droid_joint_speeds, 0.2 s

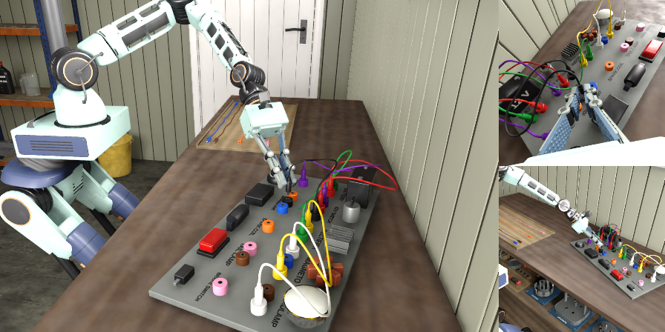R joints -39 61 -64 107 38 12 31, 608 -235 75, 36 -66 -66, -87 -49 1, 10. Torso joints 267. Base. Camera 600 -1015 446, -8 91 -40, 100 9 0

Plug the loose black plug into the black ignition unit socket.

[0.03, 0.06, 0.07, 0.00, 0.02, -0.05, 0.02, 1.00, 0.000, 0.000, 0.000, 0.00]
